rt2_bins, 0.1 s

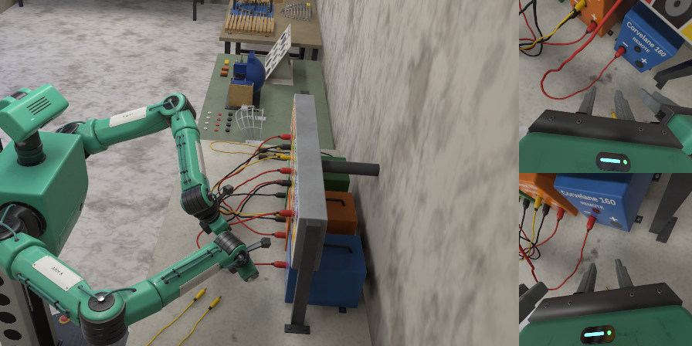R 725 -120 162, 31 45 -84, 53 -81 -25, 35. L 647 -31 216, 44 28 -85, 53 -84 0, 36. Base. Camera 726 -1201 1287, 0 82 -58, 100 5 7

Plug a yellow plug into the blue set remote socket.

0 124 117 127 124 124 140 173 118 118 115 128 129 143 173 128 128 128
